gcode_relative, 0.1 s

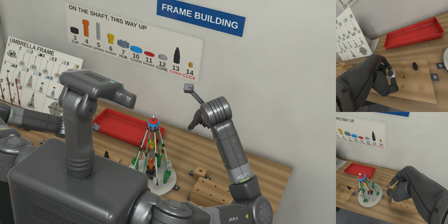R 489 -92 381, 4 50 -87, 100 -9 0, 5, tips 15 32 124, 16 61 125, 6 43 74, -10 41 66, -22 40 59. L 493 345 80, 7 -14 -99, -89 -45 0, 14, tips 17 -27 106, 17 -66 108, 6 -45 63, -10 -42 57, -22 -41 51. Base. Camera -572 -457 1247, 74 32 -59, 44 -90 6

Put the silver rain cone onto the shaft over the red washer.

T1 G91 G1 X0.0 Y0.0 Z0.0 A0.0 B0.0 C0.0 S5.0
T2 G91 G1 X3.6 Y-16.6 Z16.5 A0.0 B0.0 C-1.3 S0.0
